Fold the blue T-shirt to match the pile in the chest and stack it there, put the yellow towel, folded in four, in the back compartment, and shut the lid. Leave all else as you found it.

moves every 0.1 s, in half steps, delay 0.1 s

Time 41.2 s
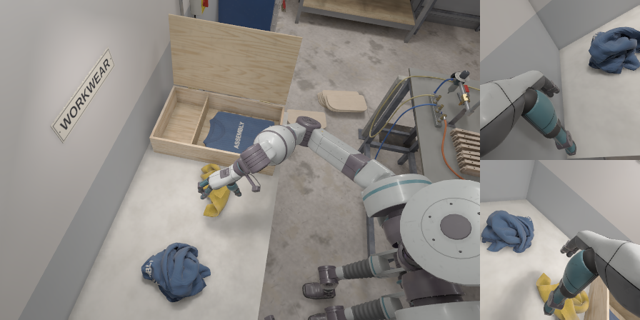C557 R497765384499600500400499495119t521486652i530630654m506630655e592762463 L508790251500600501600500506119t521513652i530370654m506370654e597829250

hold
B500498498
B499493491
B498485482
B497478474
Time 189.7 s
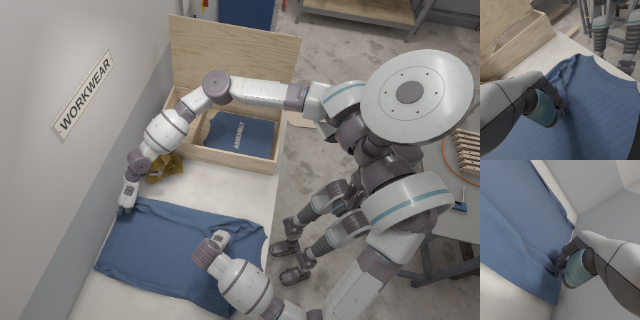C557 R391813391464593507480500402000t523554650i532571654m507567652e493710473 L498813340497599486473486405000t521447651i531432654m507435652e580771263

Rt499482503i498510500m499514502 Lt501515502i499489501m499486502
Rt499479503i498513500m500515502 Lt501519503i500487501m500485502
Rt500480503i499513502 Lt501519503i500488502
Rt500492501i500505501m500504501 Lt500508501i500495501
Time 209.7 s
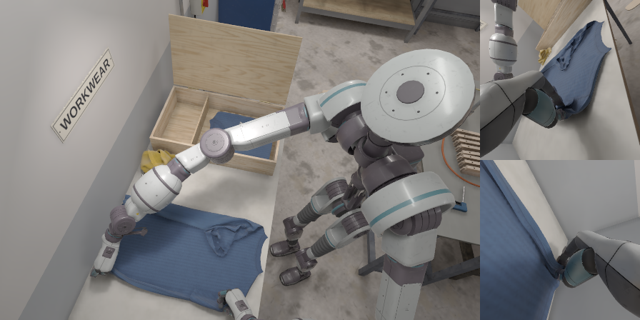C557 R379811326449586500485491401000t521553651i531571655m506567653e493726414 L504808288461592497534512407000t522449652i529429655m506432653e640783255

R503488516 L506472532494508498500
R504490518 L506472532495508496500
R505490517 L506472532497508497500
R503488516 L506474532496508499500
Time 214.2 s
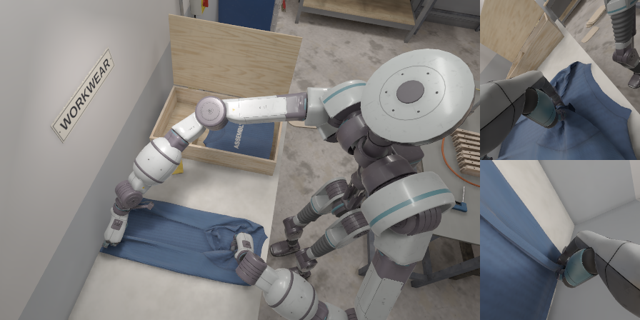C557 R384812356457590509481500402000t521553651i530571655m506567653e488712441 L514810341469595502494500400000t523449652i529429655m506432653e621790266

R502506505 L502508513
R501504504 L502508511
L502506507
hold
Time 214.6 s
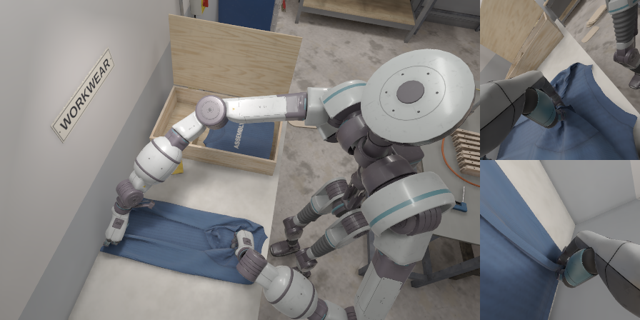C557 R385813356457590509481500402000t521553651i530571655m506567653e488712441 L515812343469595502494500400000t523449652i529429655m506432653e621791267

hold
hold
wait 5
R500502500t501507498i499490497m500500499 Lt500491497i500510497m500501500
Rt501497500i499498498m500506501 Lt499501500i501502499m500495501
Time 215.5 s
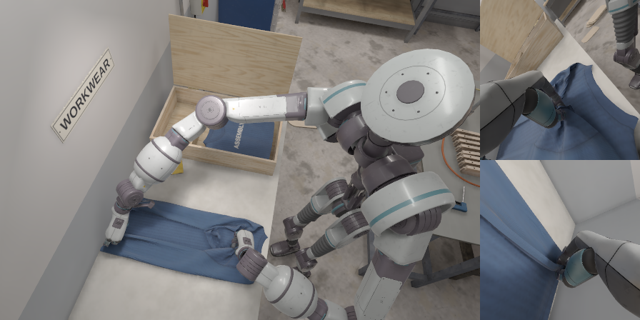C557 R385813356457590509481500402000t521553651i530571655m506567653e488712441 L515812344469595502494500400000t523449652i529429655m506432653e621791267

Rt500486502i499507500m500512502 Lt499512501i501493499m500489501
Rt500483502i500511500m500513502 Lt499515501i500490500m500487501
Rt500484502 Lt499515501i500489500
Rt500493501i500505500 Lt500507501i500495501
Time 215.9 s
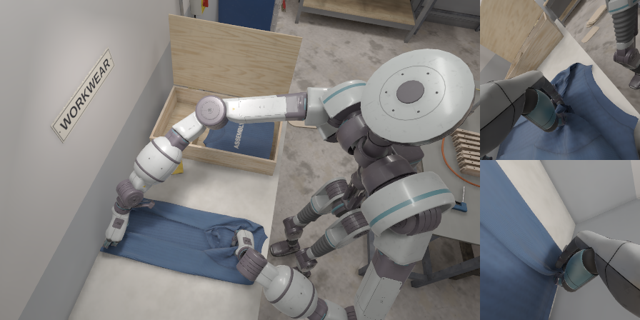C557 R385813356457590509481500402023t521537653i530580655m506580655e488712441 L515812344469595502494500400023t521463653i530420654m506420654e621791267

Li500499500
hold
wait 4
R500496500 L502498501
R502492501 L502494501
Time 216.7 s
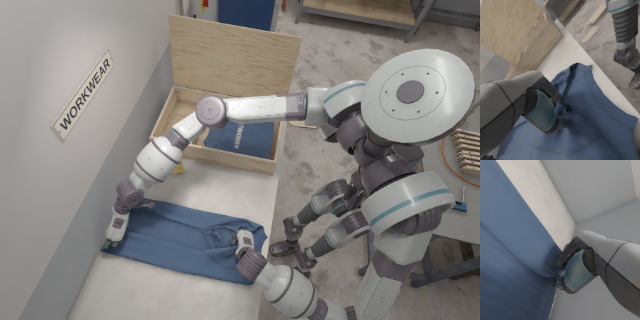C557 R385813356457590509481500402027t521534654i530581655m506582655e488712441 L515812344469595502494500400027t521466654i530419655m506418654e621791267

R504484501t500499500i500502500m500501500 L501486503t500501500i500498500m500499500e499502504
R506476502 L501476503e495502502
R507466505t500498500m500501500 L503472503t500503500i500497500m500497500
R512462508498502499500t500498500i500502500m500502500 L505470504m500498500
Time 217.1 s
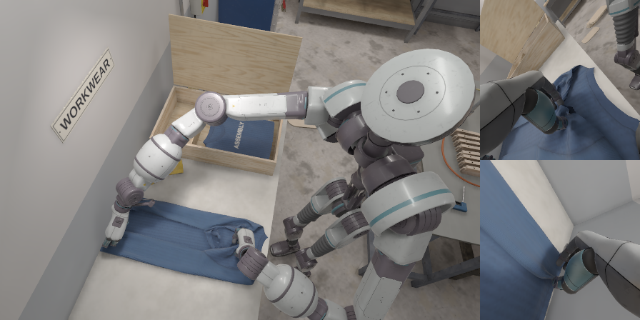C557 R386808357457590509481500402029t521534654i530583655m506582655e487707444 L515808344469595502494500400029t521467654i530417655m506417654e620791267

R516462514 L508474503m500498500
R521464520501500498500t500498500i500502500m500502500 L509480503501496496500
R527466526501498496500 L509488503502494494500i500499500
R528466529t500498500i500502500m500502500 L511494504503494492500
